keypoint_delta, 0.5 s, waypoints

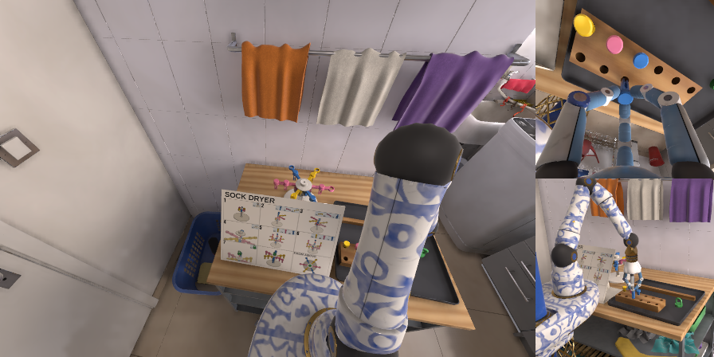R 386 698 252, -1 100 1, 98 1 -20, 19, tips 0 -17 146, 15 9 146, -16 9 146. Base. Camera 797, 0 74 67, 100 0 0

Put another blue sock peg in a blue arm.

R500466500515500497485500502t500510495i488493494m512493494 B500500500
